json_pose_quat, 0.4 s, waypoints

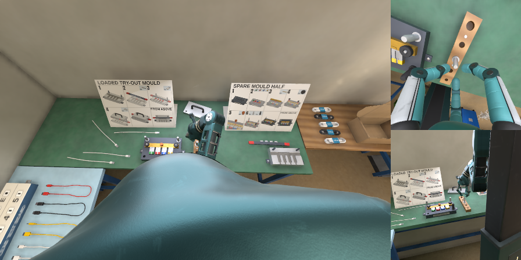R 415 -106 99, 0 0 -100, -39 -92 0, 28, tips 0 -22 152, 19 11 152, -20 11 152. Base. Camera 92 -16 861, 45 -11 -89, -24 -97 0
{"arm": {"position": [0.415, -0.106, 0.099], "rotation": [0.000, 0.980, -0.199, -0.002], "gripper": 0.028, "thumb": [0.000, -0.022, 0.152], "index": [0.019, 0.011, 0.152], "middle": [-0.020, 0.011, 0.152]}, "base": [0.000, 0.000, 0.000]}

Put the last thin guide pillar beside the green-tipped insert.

{"arm": {"position": [0.417, -0.105, 0.062]}}
